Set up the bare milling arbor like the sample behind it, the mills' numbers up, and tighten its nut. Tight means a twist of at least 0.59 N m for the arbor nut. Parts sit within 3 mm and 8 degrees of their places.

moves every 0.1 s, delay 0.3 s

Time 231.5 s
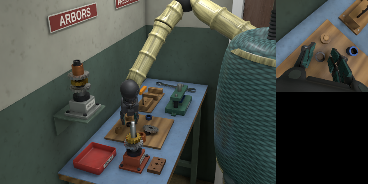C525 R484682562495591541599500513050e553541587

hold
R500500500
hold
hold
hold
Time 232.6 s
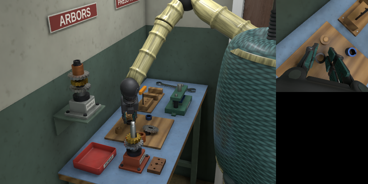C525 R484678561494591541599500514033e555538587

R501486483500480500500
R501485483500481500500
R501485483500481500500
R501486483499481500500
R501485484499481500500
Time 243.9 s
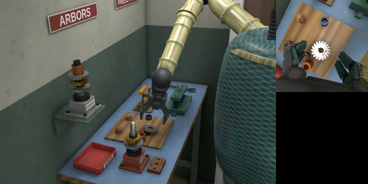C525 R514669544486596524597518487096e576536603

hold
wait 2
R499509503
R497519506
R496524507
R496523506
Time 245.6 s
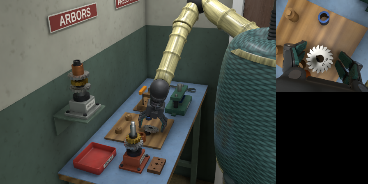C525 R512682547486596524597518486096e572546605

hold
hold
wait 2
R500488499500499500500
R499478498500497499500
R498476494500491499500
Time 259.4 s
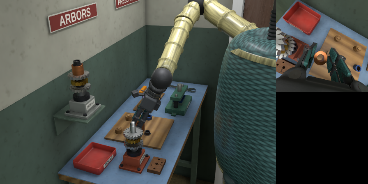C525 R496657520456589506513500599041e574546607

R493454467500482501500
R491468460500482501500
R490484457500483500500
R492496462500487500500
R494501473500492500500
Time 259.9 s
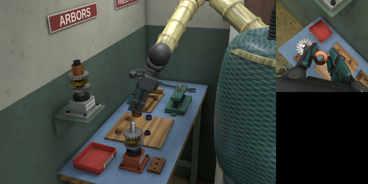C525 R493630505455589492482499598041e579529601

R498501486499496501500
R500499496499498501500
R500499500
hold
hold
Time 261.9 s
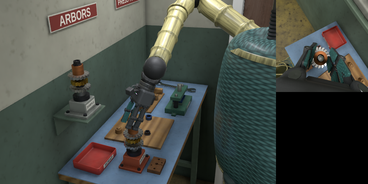C525 R490642489458589483463500593042e563537595

hold
hold
hold
hold
hold
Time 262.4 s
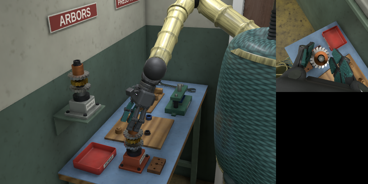C525 R490642489458589483463500593058e563538595

R506492502
R512484506500500499491
R518482514501499498500
R520487523502499496500
R516503532503498493500
R511519538504498491500
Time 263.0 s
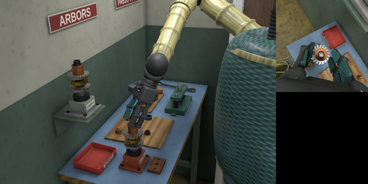C525 R493638491459590483463500593048e566535596

R508528541504497490500e512516517
R508529541505497489500e510518517
R509529541505498489500
R508529540506498490500
R508530539506497490500
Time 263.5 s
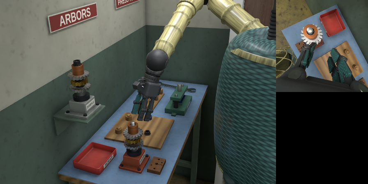C525 R501646511475596488458500591049e579538606

R508531538506497490500
R508531535505497490500
R506530531505498491500
R504524523504499494500
R503516514503499496500
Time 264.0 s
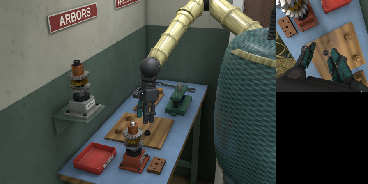C525 R505661530491600495454500589049e581544610

R502508507
hold
R500500500501500500500
hold
hold
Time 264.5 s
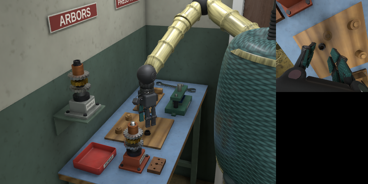C525 R507670539500600500452500588049e579549612

hold
hold
R500509499500499500500
R500519499
R500524499
R500523500
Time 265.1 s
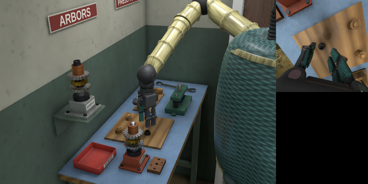C525 R507671539500600500451500587049e578549611

R500520499
R500516500
R500509500
hold
hold
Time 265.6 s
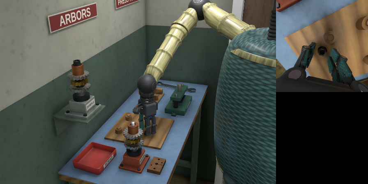C525 R507682539500600500451500587049e574555611

R500499499500499500468
hold
R500500500500500500500
hold
hold
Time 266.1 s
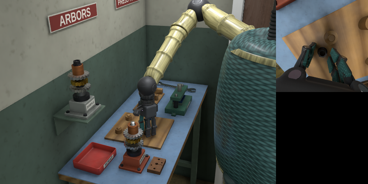C525 R507683539500600500450500587030e573556611

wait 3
R500488499500499500500
R499477498500497500500
R498474493500492500500
R497479489500486500500e501492497
R496481487500482500500e498495496
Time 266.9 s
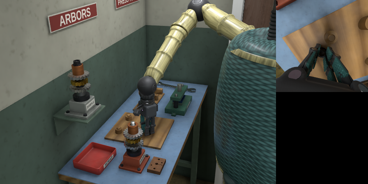C525 R507682539500600500450500587021e574555611

R496483487500481499500e497495496
R496482486500481500500
R496483486500481500500
R496483487500481500500
R496483487500481500500
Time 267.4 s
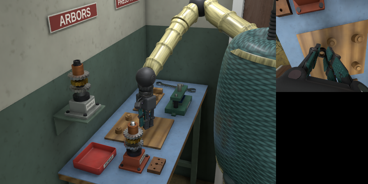C525 R505669533500600500427500569021e574549609

R495482486500481500500
R496483486500481500500
R496483487500481500500
R496483487500482500500
R496483487500482500500
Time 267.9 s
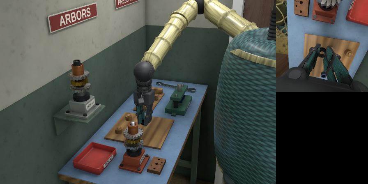C525 R503661527500600500409499542021e573546607

R496483486501481500500
R495482486500481500500
R496483487500481499500
R496484487500481499500
R496484486500481500500
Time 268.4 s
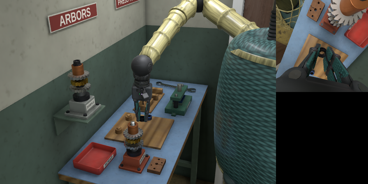C525 R501651519499600500400499505021e570543603

R496484485500482500500
R496484486500482500500
R495485486500481500500
R495486485500481500500
R496488484500481500500
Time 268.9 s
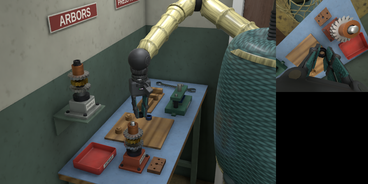C525 R499643512500600500404500473021e568542601

R496489484500481500500
R495490484500481500500
R494492483500482500500
R494496482500482500500
R494499480500481500500
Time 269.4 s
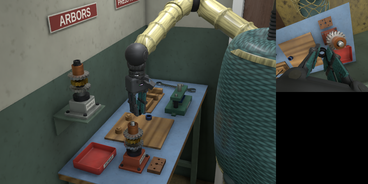C525 R496635504500600500419499441021e564542598

R494501480500481500500
R495502481500483500500
R496502485500487500500
R497501490500491500500
R498500495
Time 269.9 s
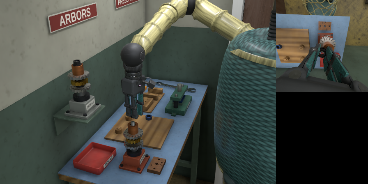C525 R493633495500600499444499417021e556545593

R500500498e498505501
Re499504502
hold
hold
hold
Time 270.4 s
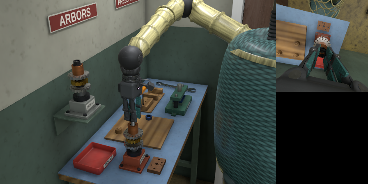C525 R492634490500600499457499410021e552548590

hold
R500503499
R500506499501499501500
R499507499
R499506500
hold
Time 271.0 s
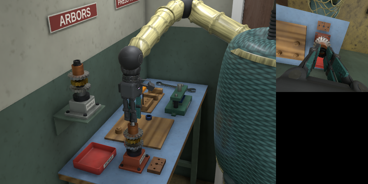C525 R492634490500600499456499410021e552548590

hold
R500501500500522500500
R500501500500544500500
R500501500500552500500
R500501500499552500500
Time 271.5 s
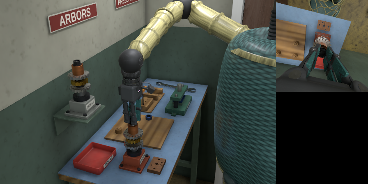C525 R492637490499600500457500410021e551549590

R500501500499553501500
R500501500499555501500e504474485
R499501500500555501500
R499501500500555501500
R499501500499555501500
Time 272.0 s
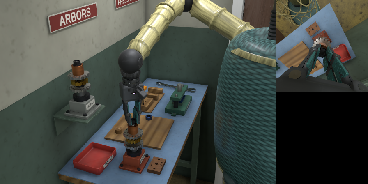C525 R492637490500600500401500487021e553536583

R499501500500555501500e505471478
R499501501500555501500
R499501501500556501500e506469473
R499501501500556501500
R499501501500555501500e506469468
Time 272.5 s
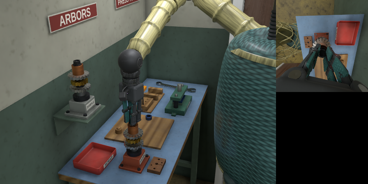C525 R492637490500600500429500571021e555525576

R499500501500555501500e507469465
R499500502500555501500e507469462
R499500502500555501500
R499500502500555501500e508471456
R499500502500555501500
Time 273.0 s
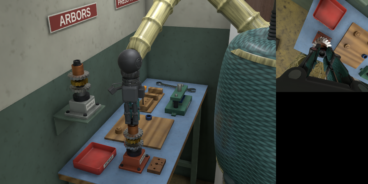C525 R492637490501600500524500597021e558509561

R499500502500554501500
R499500502501537501500e506483464
R499500502501515501500
hold
hold
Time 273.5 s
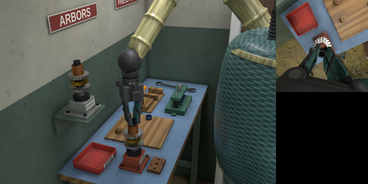C525 R492638490501600499597500523021e562494537

R499500502501500500517
hold
hold
hold
R501499499500491500500
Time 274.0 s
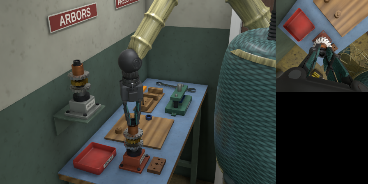C525 R492638490501600499599499517021e562494536

R501499499500469500500e497510524
R500500501500452500500
R500501501500445500500
R500501500501444500500
R500500499501444500500e493528539
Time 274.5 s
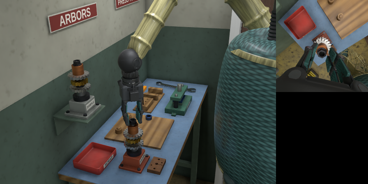C525 R492637490501600500589500545038e561498545

R500500499501445499500
R500500500501445499500
R500500500500444500500
R500500500500444500500e495529528
R500500499501445499500
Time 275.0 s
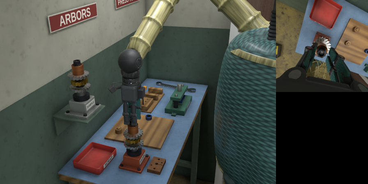C525 R492637490501600500517499599038e558510562

R500500499501445499500
R500501499500444500500
R500501500500444500500
R501500500501445500500
R501499499501446499500
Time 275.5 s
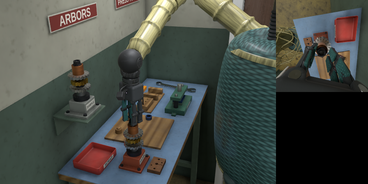C525 R492637490500600501418500557038e554530580

R500500499501446499500
R500501500501447500500
R500500500500447500500
R500500499500447500500
R500500499501447499500
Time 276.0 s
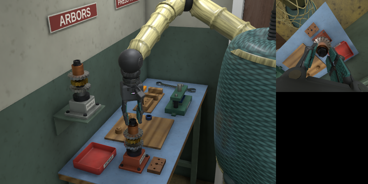C525 R492637490500600501405500469038e552541586

R500500499501447500500
R500500499501447500500
R501500500501447500500
R500500500501447500500
R500500499501455499500
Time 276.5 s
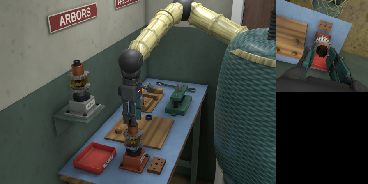C525 R492637490499600500483499401038e551554592

R500500499500466499500
R500500499500479500500
R501500500500490500500
R501499500500496500500
hold
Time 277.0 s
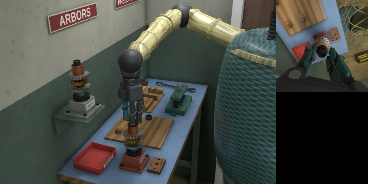C525 R492637490500600499555500417038e550560594

hold
R500500500500501500479
hold
hold
hold
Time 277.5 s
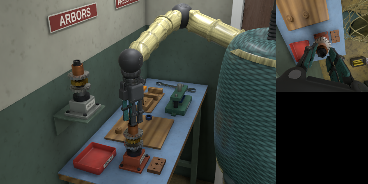C525 R492637490500600499563499423038e550561594

R500500500500501500500
R500500500500517500500
R500500500500537500500
R500500500500549500500
R500500500500552500500
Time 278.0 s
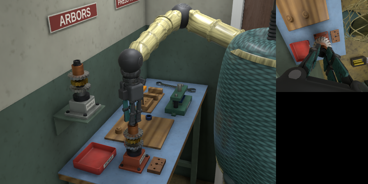C525 R492637490500600499562499422021e550561594

R501500500500552501500
R501500500500553501500
R500500500499554500500
R500500500499554500500
R501500500499554500500
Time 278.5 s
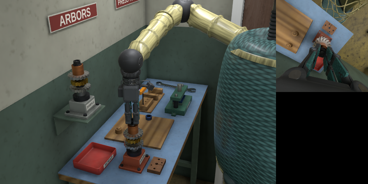C525 R492637490499600500474500403021e551550590

R501500500499554501500
R501500500500554501500
R501500500500554500500
R501500500499554500500
R501500500499554501500
